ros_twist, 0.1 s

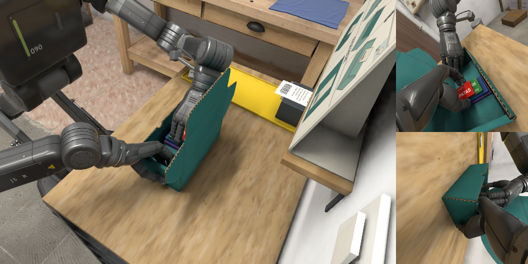R 578 -120 28, 68 -2 -73, -4 100 -6, 4, tips 12 40 122, 20 59 125, 4 59 124, -12 58 122, -28 60 109. L 562 8 56, 6 -3 -100, -1 100 -4, 41, tips 14 -16 125, 24 -72 126, 7 -73 125, -10 -42 56, -22 -41 51. Base. Camera 788 -374 611, -28 57 -77, 86 51 7

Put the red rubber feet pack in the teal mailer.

right_twist: {linear: {x: 0.000, y: 0.000, z: 0.000}, angular: {x: 0.00, y: 0.00, z: 0.00}}
right_gripper: {position: 0.001}
right_thumb: {thumb_x: 0.000, thumb_y: 0.000, thumb_z: 0.000}
right_index: {index_x: 0.000, index_y: 0.000, index_z: 0.000}
right_middle: {middle_x: 0.000, middle_y: 0.000, middle_z: 0.000}
right_ring: {ring_x: 0.000, ring_y: 0.000, ring_z: 0.000}
right_little: {little_x: 0.000, little_y: 0.000, little_z: 0.000}
left_twist: {linear: {x: 0.000, y: 0.000, z: 0.000}, angular: {x: 0.00, y: 0.00, z: 0.00}}
left_gripper: {position: 0.056}
left_thumb: {thumb_x: 0.000, thumb_y: 0.000, thumb_z: 0.000}
left_index: {index_x: 0.000, index_y: -0.015, index_z: 0.000}
left_middle: {middle_x: 0.000, middle_y: -0.015, middle_z: 0.000}
left_ring: {ring_x: 0.000, ring_y: 0.005, ring_z: 0.026}
left_little: {little_x: 0.005, little_y: 0.006, little_z: 0.021}
cmd_vel: {linear: {x: 0.000, y: 0.000}, angular: {z: 0.00}}
